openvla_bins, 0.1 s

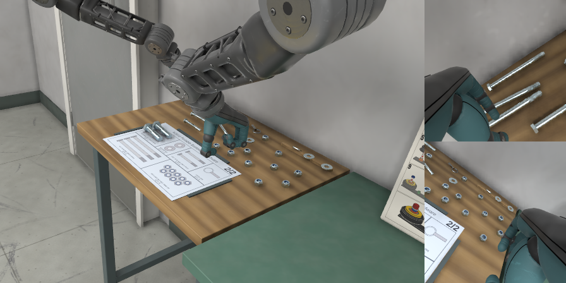R 23 26 908, -6 89 46, 79 -24 57, 22, tips 16 21 106, 17 73 108, 6 43 74, -10 40 66. L -78 -149 1396, -6 89 46, -76 26 -60, 10, tips 15 -29 124, 15 -65 125, 6 -43 73, -10 -40 66. Base. Camera 568, 5 -89 -46

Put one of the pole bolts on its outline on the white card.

128 128 128 128 128 128 61 128 128 128 128 128 128 128 128 128 128 128 128 129 128 129 128 128 128 27 128 128 128 128 128 128 128 128 128 128 128 128 128 128 128
